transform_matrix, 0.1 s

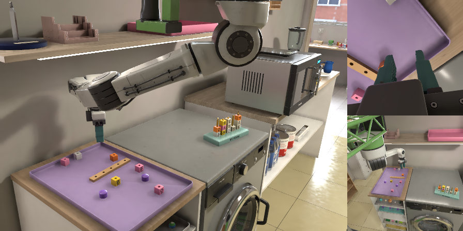R 895 42 88, -1 -1 -100, 86 -51 0, 33. Base. Camera -82 704 624, 62 -70 -35, -74 -67 3
matrix: 0.512 0.859 -0.006 0.895 0.859 -0.512 -0.007 0.042 -0.009 -0.002 -1.000 0.088; gripper: 0.033
base: 0.000 0.000 0.000

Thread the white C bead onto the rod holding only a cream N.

matrix: 0.361 0.933 -0.002 0.911 0.933 -0.361 -0.001 0.072 -0.001 -0.001 -1.000 0.083
